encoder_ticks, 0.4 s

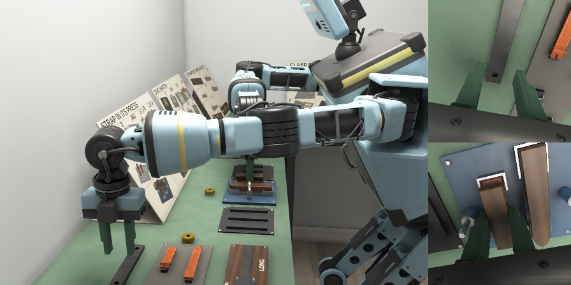R joints 122 3 -98 101 93 -81 -80, 389 65 47, 0 -1 -100, 4 100 -1, 23. L joints 122 39 -105 32 102 -87 -100, 641 509 70, -1 0 -100, -100 4 1, 35. Torso joints 396. Base. Camera 379 1185 500, 10 -95 -30, -100 -10 -2
3442,2081,929,3197,3110,1121,1135,23,3435,2489,859,2408,3207,1056,911,35,396,0,0,2048

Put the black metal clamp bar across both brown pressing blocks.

3439,2079,927,3198,3107,1123,1140,0,3423,2495,865,2425,3207,1071,922,38,396,0,0,2048
